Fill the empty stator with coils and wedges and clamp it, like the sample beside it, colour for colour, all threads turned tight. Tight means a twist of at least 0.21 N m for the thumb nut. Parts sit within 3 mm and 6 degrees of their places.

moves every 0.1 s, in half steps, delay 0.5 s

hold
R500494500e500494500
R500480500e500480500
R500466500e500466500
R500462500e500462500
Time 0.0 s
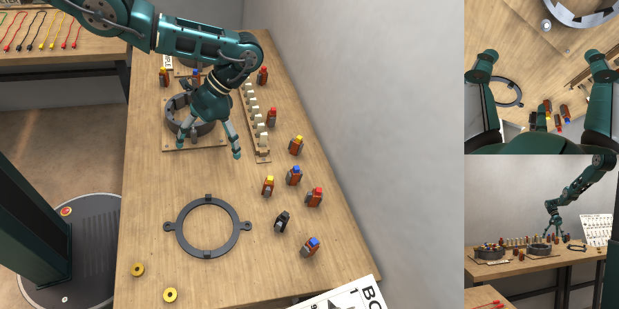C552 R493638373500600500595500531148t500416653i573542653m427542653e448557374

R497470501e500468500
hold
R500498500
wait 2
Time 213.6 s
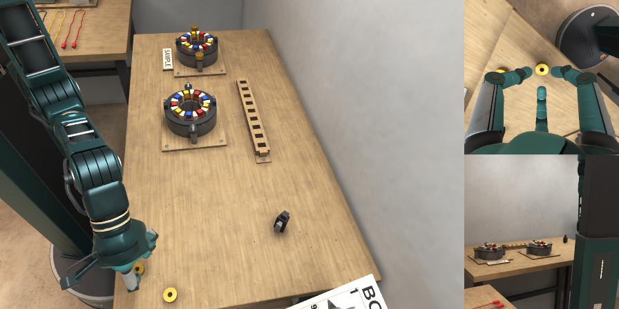C552 R456653296500600500469500595038t500473652i524514653m477514653e412603366

Rt500501500i498499499m502499499
Rt500506498i491495496m509495496
Rt500511495i485491492m515491492
Rt500510496i487492493m513492493
Rt500510496i486492493m514492493
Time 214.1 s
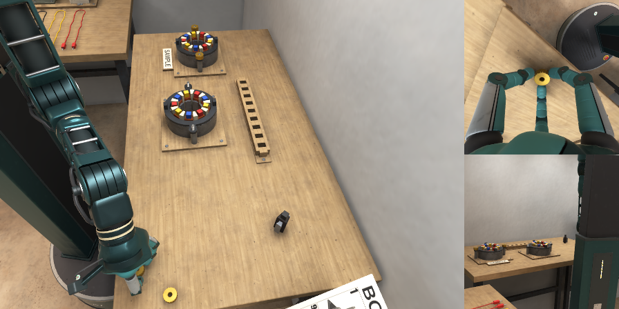C552 R456660296500600500469500595028t500477652i520511653m481511653e412603366

R500498500
R500488500t500510495i486492492m515492492
R500472500i485492492
R500452500
R500434500t500511495i484491492m516491491
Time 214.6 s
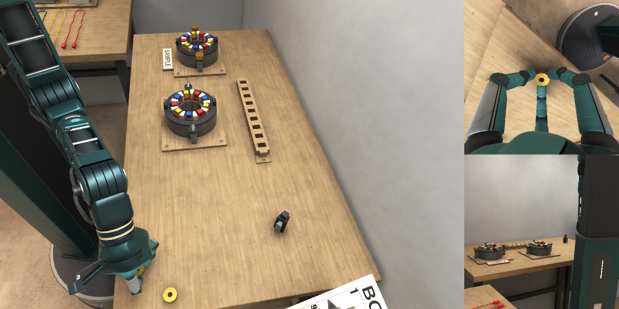C552 R456660296500600500469500595023t500480652i517510652m483510652e412603367

R500420500t500513494i481489490m519489489
R500416500t500515493i479488488m521488487
R500418500
R500426500
R500444500i480489488m520488488
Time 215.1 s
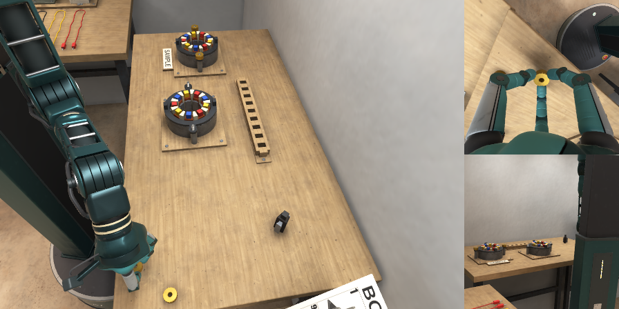C552 R456651296500600499469501595022t500480651i517510652m483510652e412603366

R500464500
R500482500
hold
hold
hold
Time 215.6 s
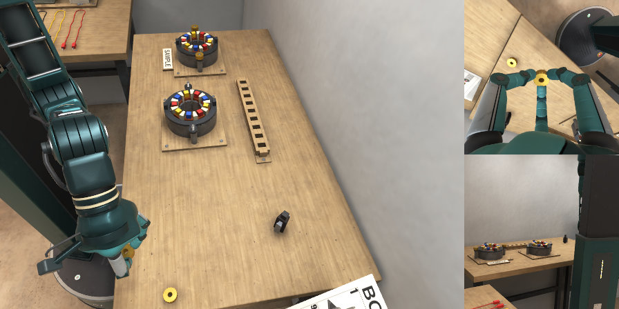C552 R456631296500600499469501595022t500480651i517510652m484510652e415602362

R500494500
R500482500e501482498
R500466500e500464500
R500452500e501454498
R500446500e503454495
R500450500e502456497
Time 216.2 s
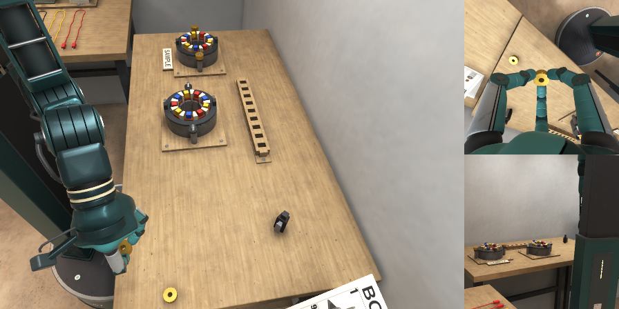C552 R455628296500600500469500595022t500480651i517510652m483510652e416602360

R500456500e501458498
R500460500e500458500
R500466500e498458503
R500482500e497470505
hold
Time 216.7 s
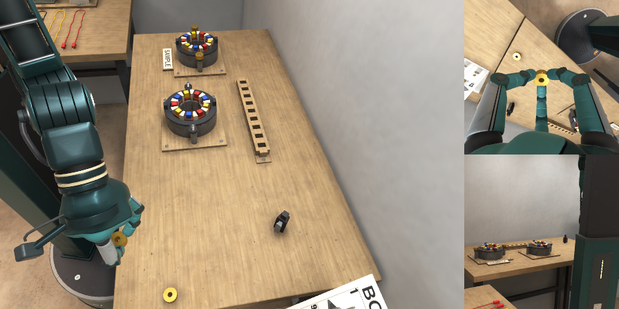C552 R456616296500600500469500595022t500480651i517510652m483510652e417591360

hold
hold
hold
R503500511500498500500
R508502526500494500500
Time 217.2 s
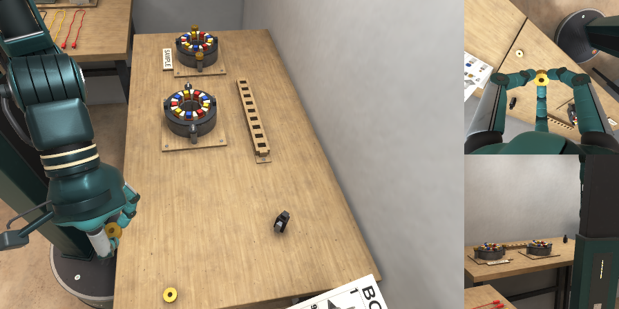C552 R455610296500600500469500595022t500480651i517510652m483510652e416583360

R512506549500488500500
R520510572500480500500
R526514600500472500500t500514493i480489488
R531518619500464500500
R531522631500458500500
R532524633503454499500
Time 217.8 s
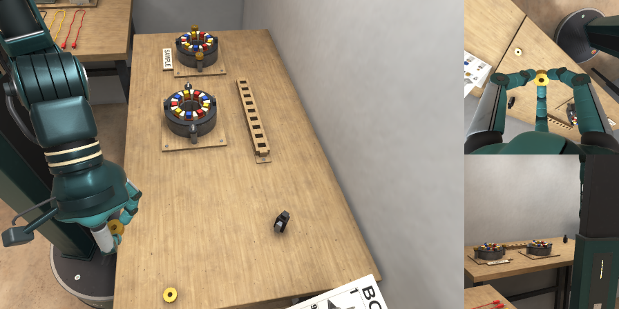C552 R457611299500600500466500594022t500480651i517510652m484510652e415584364

R534526634503448499500
R535530633503446499500
R536532634503444499500
R536534631503444499500
R535536628503444499500
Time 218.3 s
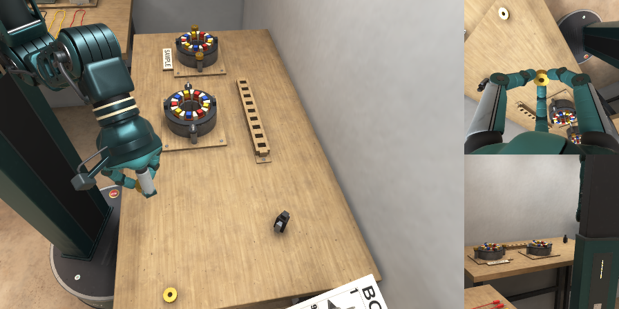C552 R463615325499600499443501582022t500480651i517510652m484510652e405585375

R533536625503446499500
R528530608503456499500
R525524587503466499500
R518516560503478499500
R511510537503486499500
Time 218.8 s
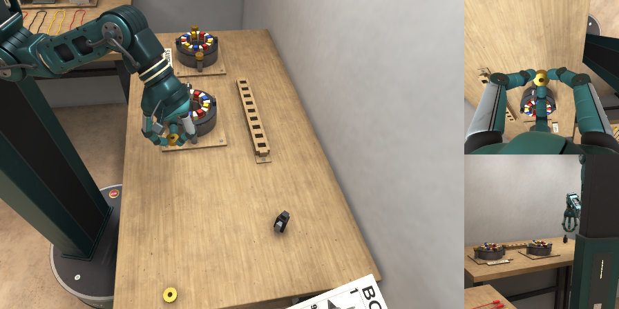C552 R473623363500600499409500541022t500480651i517510652m484510652e394584374

R504504516
hold
hold
hold
hold
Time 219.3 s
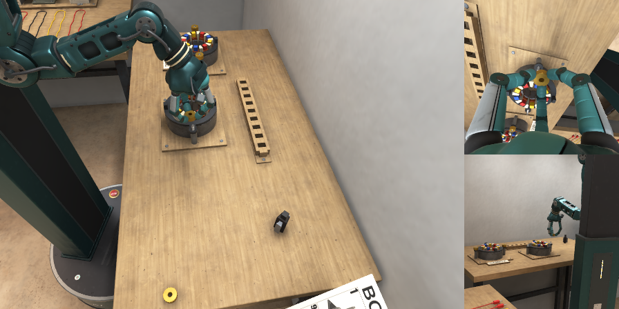C552 R479630386500600499401500510022t500480651i517510652m483510652e399585372

hold
R500504500
R500510500
R500518500
R500524500
R500532500
R500534500
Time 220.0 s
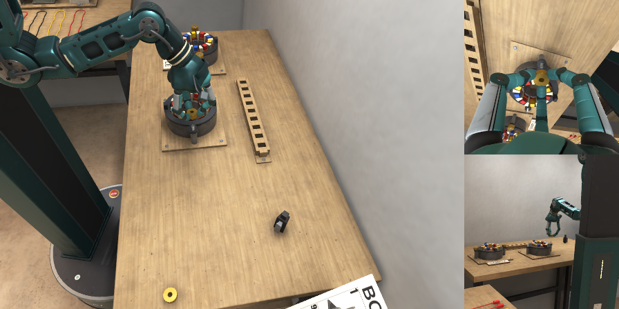C552 R479630387500600500400500509022t500480651i517510652m484510652e399585372

R500532500
R500528500
R500522500
R500514500500504500500
R500506500500522500500i479489488
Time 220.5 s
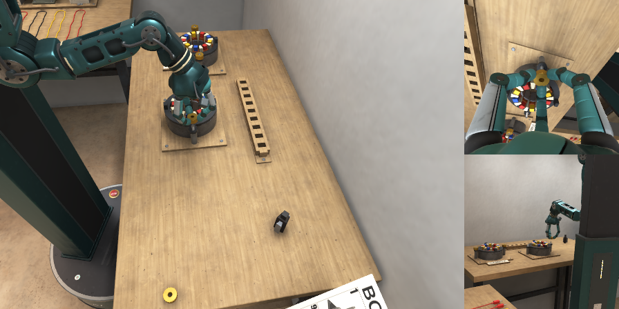C552 R479637387500600500400500509022t500480651i517510652m484510652e398585372

R500504500500546500500i478489487m521488487
R500504500500578500500
R500504500500602500500
R502504501499614502500t500515493i478489487m522487487
R502504501499616502500i478488486m522487486
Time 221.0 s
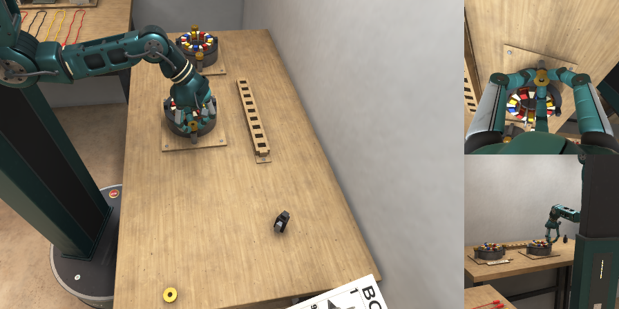C552 R479642387500600500401500511022t500481651i517510651m483510652e398585372

R502504501499616502500i477488486
R503504499499612502500t500512495i482491491m517490491
R503502499500594500500t500504498i494497497m506496497
R501502498500568500500t500499500i501500500m499500500
R501500498500538500500t500499500
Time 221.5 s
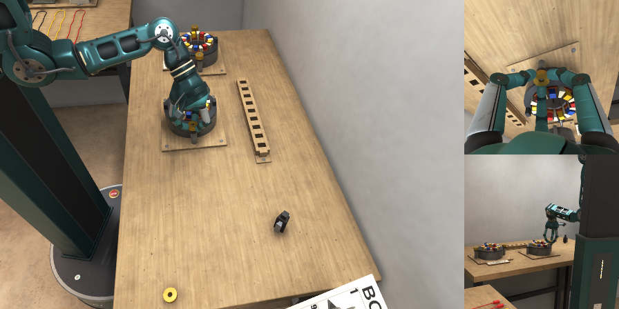C552 R479642387500600500439500579022t500481651i516510651m484509651e409585375

R501498498t500498500i501501500m499501500
Rt500498500m499501500
hold
Rt500500499
Rt500501500
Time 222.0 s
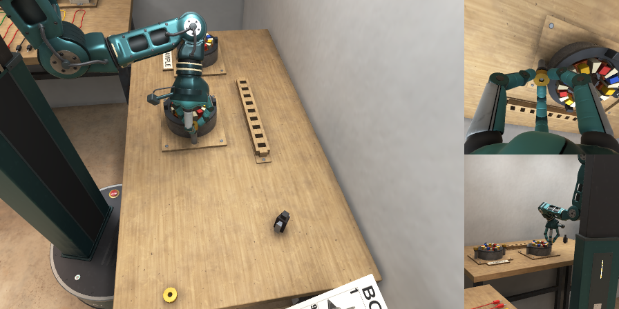C552 R479642387501600500514500599025t500479651i518510652m482510652e420584380

hold
hold
R502500501
Ri499500499
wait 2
R499484490500490500500t500498500i501501499m498501500
R498470476502482501500
R498462450502476501500t500498500
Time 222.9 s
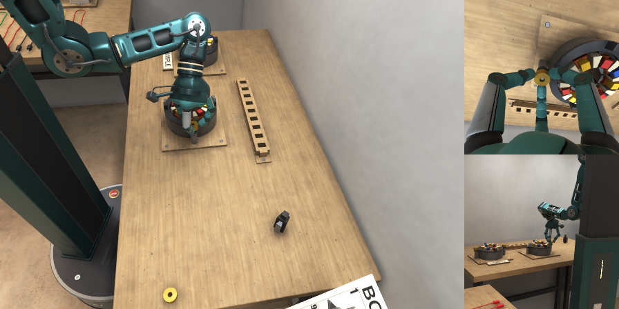C552 R479642387501600500517500599027t500478651i520511652m481511652e421584380

R496464425500476500500t500498500i502501500m498501500
R495472396498482499500t500497500i502501501m498501500
R494484375t500497501i502501502m498501501
R493492365497496501500i502501501m498501500
R495496361497496501500i501501501
R494498359498494499500m499501500
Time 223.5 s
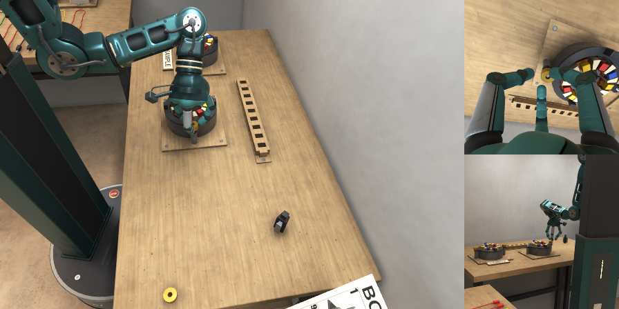C552 R479636380500600501503499600031t500476651i521512651m479512652e416584377

R494498359498494499500
R494500359498492499500
R494502359497488501500
R494506359497482501500
R495508361498480499500
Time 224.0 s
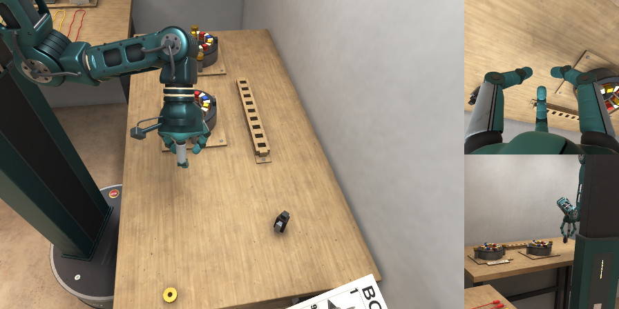C552 R478632346500600501496499600037t500473652i523513652m477513652e413585373

R496508371498480499500
R496508386498480499500
R497516412498482499500
R498528438498486499500
R501544468
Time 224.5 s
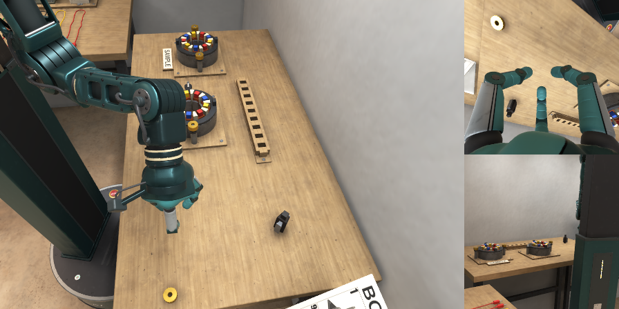C552 R476633309499600501484499599037t500473652i524514653m477514652e421583363

R501554487498498499500
R501552498
R500540500
R500522500
hold
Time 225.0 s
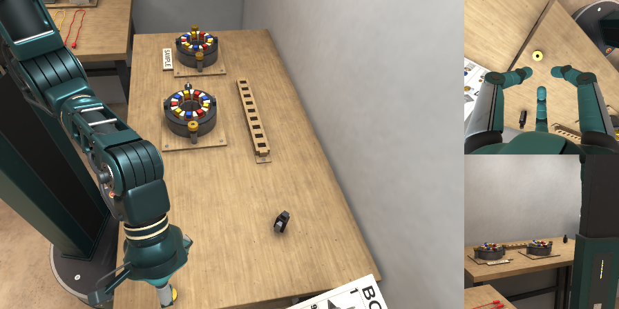C552 R474638285500600501469499595037t500473652i524514653m477514652e426580351

hold
hold
hold
R502506501
R501514498
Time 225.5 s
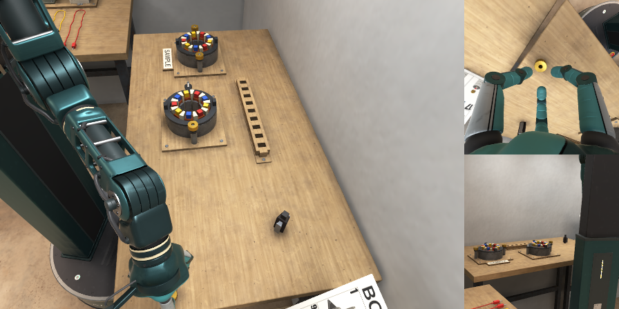C552 R474648284500600500469500595037t500473652i524514653m477514652e427579350

R502526497
R500536496
R499540497
R501538498t500502500i497499500m502499500
R500530500t500504500i496497500m504498500
R500520500t500504500
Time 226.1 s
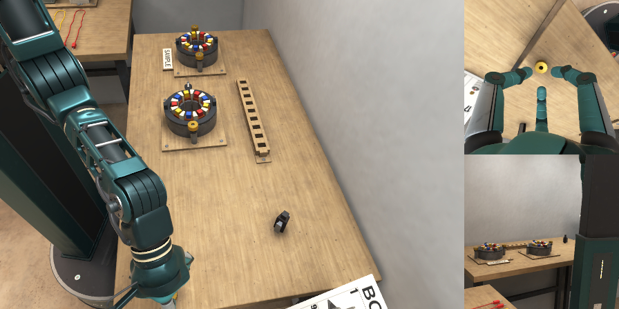C552 R475651284500600500469500595037t500473652i524514653m477514652e427579350

R500510500t500504500i495497500m504498500
Rt500504500m504498500
Rt500506498i491495496m508495497
Rt500515493i481489489m519489490
Rt500513494i483490490m517490491
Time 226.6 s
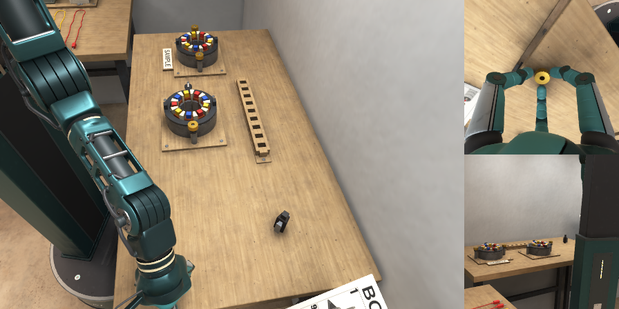C552 R475660283500600500469500595031t500476652i520512653m479512652e430577347

Rt500511495i485491492m515491492
R500498500t500511495
R500488500
R500476500m516491491
R500456500t500512495i484491492
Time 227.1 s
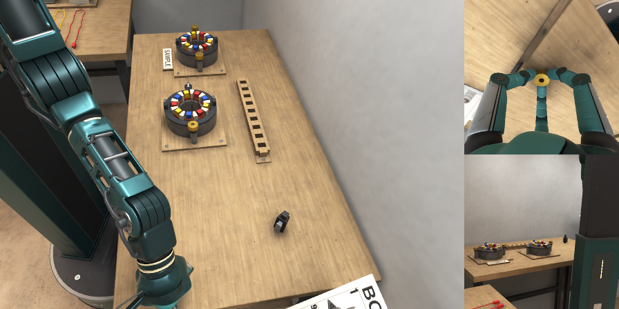C552 R475660283500600500469500595022t500481651i517510651m483510652e430577347

R499440502
R499428502t500514493i482489489m518489489
R501422503t500515493i481489489m519489489
R505420510500496500500t500514493
R512424523500492500500
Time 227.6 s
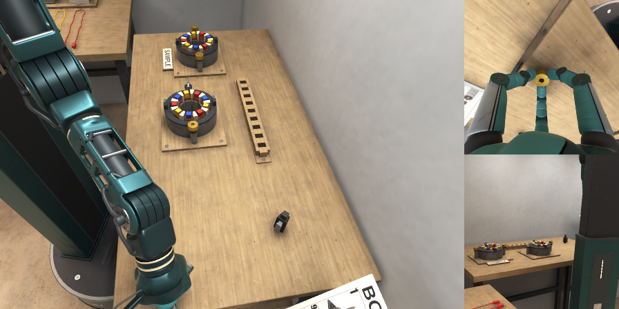C552 R475655283500600500469500595022t500481651i517510652m483510652e428578348

R523436544502488501500
R532448563502484501500
R542464586500476500500
R549482604500472500500
R555492615502468501500
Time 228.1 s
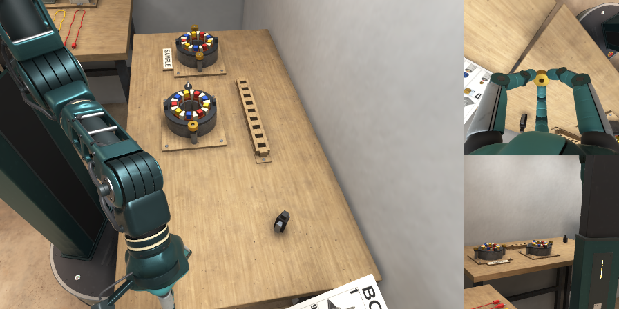C552 R476635286500600499467501594022t500481651i516510652m483510652e426580352

R557496616502464501500
R557500616502464501500
R557504616501464498500
R556506613501464498500
R552508608503466499500
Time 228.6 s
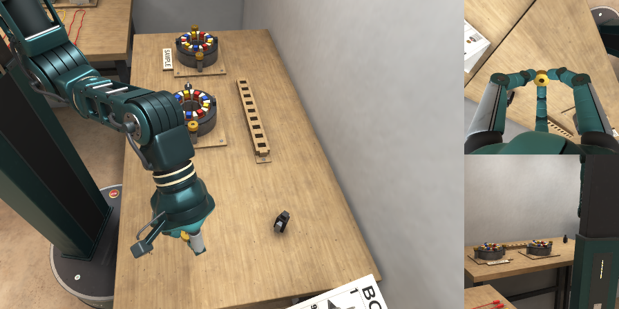C552 R487627309500600499447501585022t500481651i516510652m483510652e425582361

R544508590503472499500
R535506570501478498500
R523504547500486500500
R515502530502492501500
R506500513503496499500
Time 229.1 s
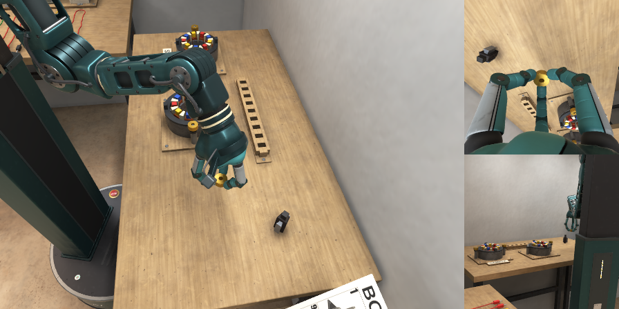C552 R501628339500600499422500563022t500481651i516510652m483510652e426583368

hold
hold
hold
R500500500
hold
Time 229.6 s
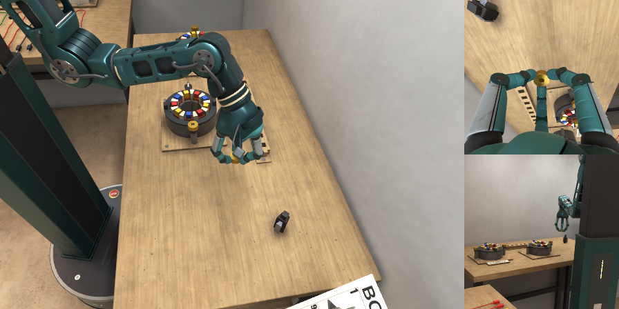C552 R507629351500600500415500553022t500481651i516510652m483510652e428582371

R500502500
R501502498
hold
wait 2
R501500503 B498500495
B490500483
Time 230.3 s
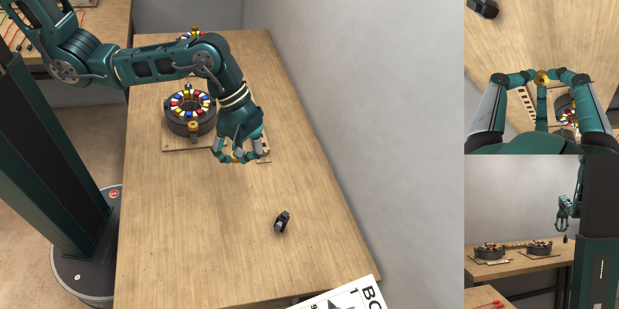C552 R507629351500600500415500553022t500481651i516510652m483510652e428582370

B478501467
R493496496 B467501450
B459502439
B455503431
B453503429
B455503433
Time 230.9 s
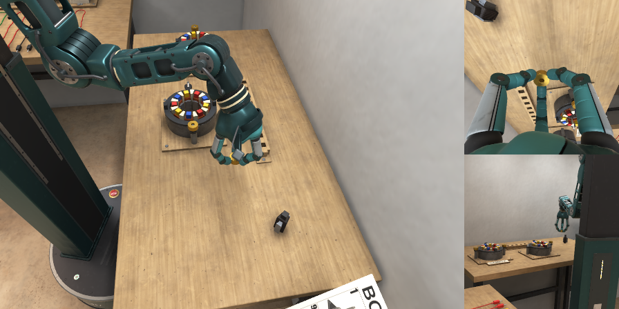C552 R505630348500600500417500555022t500481651i516510652m483510652e424582369

B461502442
B469502454
B479501469
B490501486
R507502500499500502500 B498500503
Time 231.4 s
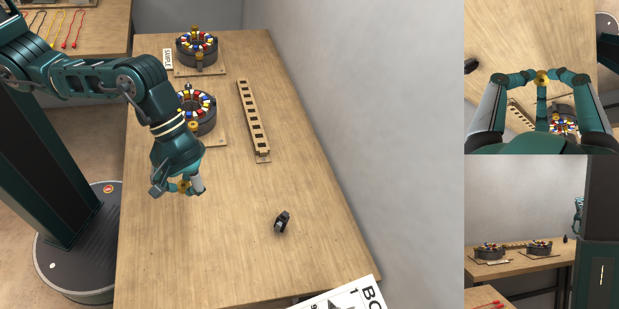C552 R472629326500600500432500573022t500481651i516510652m483510652e398582366

B501500516
B501500528
R501500503 B501500538
B500500548
Ri482490490 B500500557
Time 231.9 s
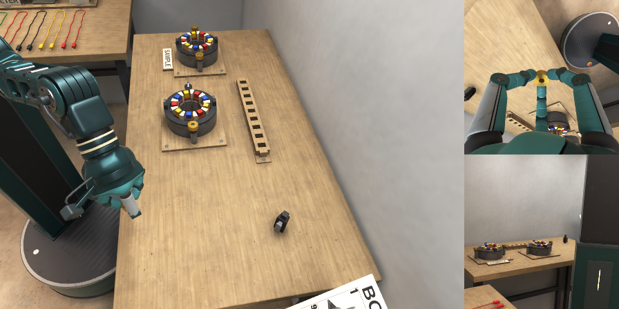C552 R453629319501600500441500581022t500481651i516510652m483510652e388582367

R499500502 B500500565
R502500501 B501500571
R502500501500498500500 B501500576
B500500579
B500501581
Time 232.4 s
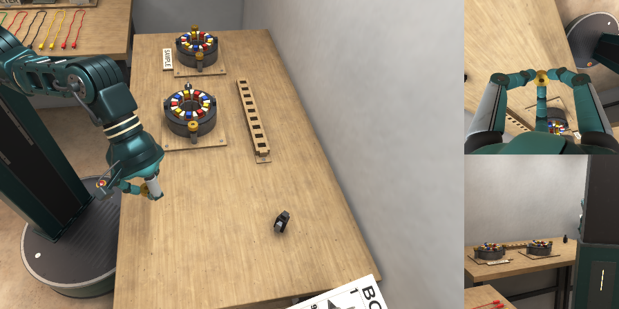C552 R461629330500600500433500574022t500481651i516510652m483510652e390582371

B500501581
B501501580
B500501576
B500501570
B500501563
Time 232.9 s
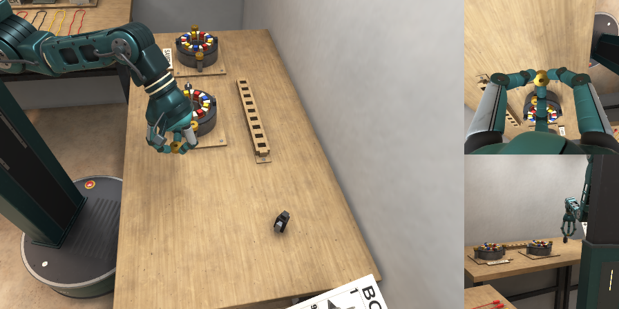C552 R474629364500600500414500551022t500481651i517510652m483510652e394582384

B500501556
B500501546
B500501536
R501500498 B500501525
B500501513
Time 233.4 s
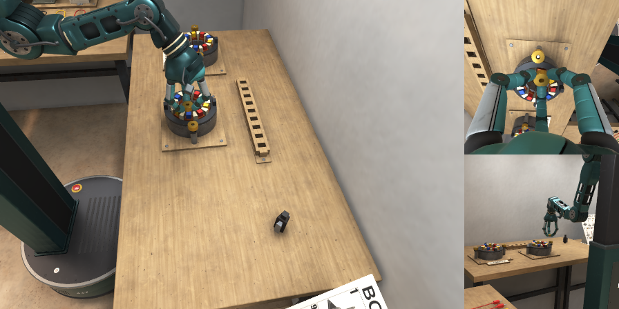C552 R476629398500600500403500525022t500481651i517510652m483510652e394582395

R502500497502502501500
hold
hold
hold
hold
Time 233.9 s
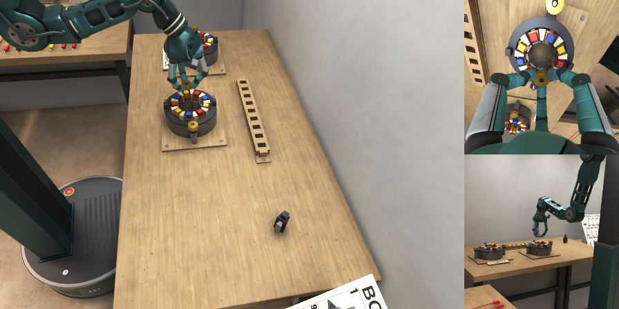C552 R473629415500600500401500512022t500481651i517510652m483510652e393582400

R499498518500494500500 B500500500
R497498536500486500500
R494500564500476500500
R493504582500468500500
R493506573500472500500
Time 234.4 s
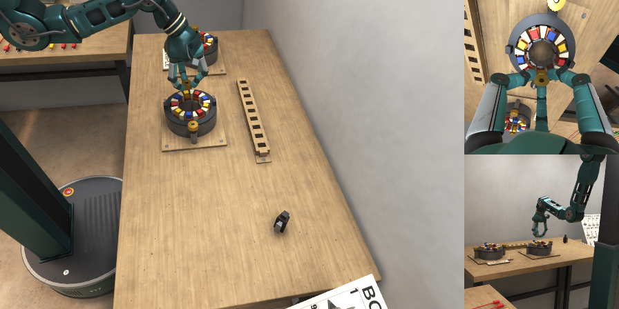C552 R473629415500600500401500512022t500481651i517510652m483510652e393582400

R495506551500482500500
R498504527501492498500
hold
hold
R499498497
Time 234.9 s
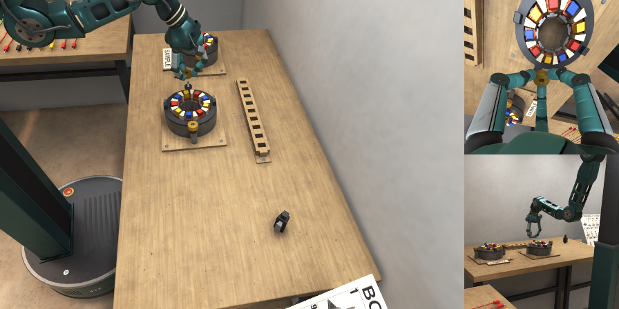C552 R472630431500600500400500492022t500481651i517510652m483510652e394581404

hold
hold
hold
R500504500
R500510500m520489488
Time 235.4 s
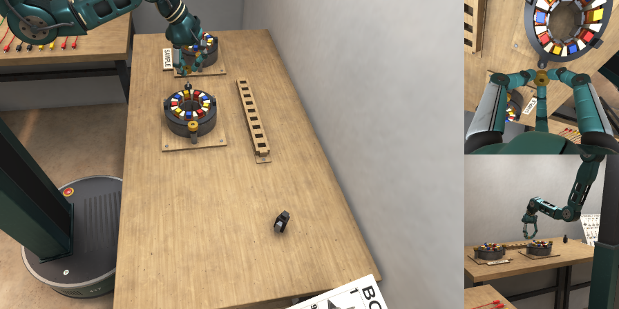C552 R472630434500600500401500488022t500481651i517510652m483510652e395581405

R498518499
R498526499498500499500
R498532499
R500532500
R500532500
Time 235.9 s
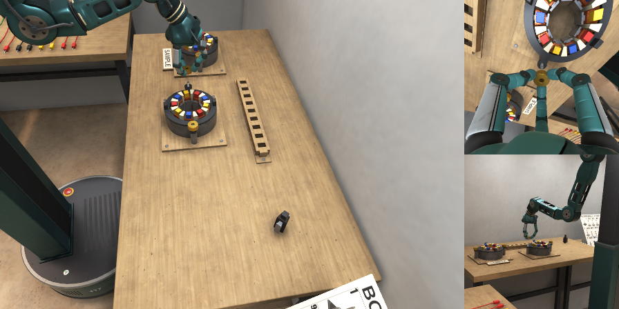C552 R472631434500600500401500488022t500481651i517510652m483510652e394581404

R500530500
R500522500
R500512500500504500500
R501504498501522498500
R501502498500548500500
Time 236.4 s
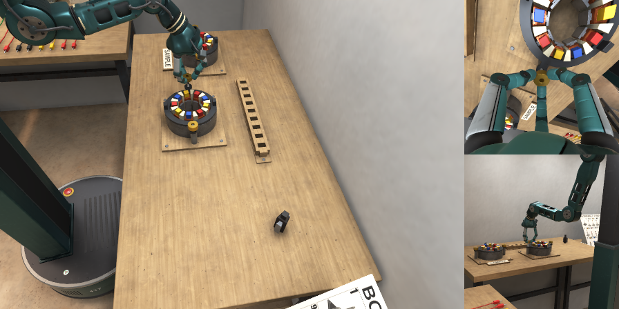C552 R471639434501600499401501488022t500481651i517510652m483510651e394582404

R500504500499578502500
R500504500499602502500
R500502500498612499500
R500502500498616499500t500515493i481489490m521488488
R501502498499616502500
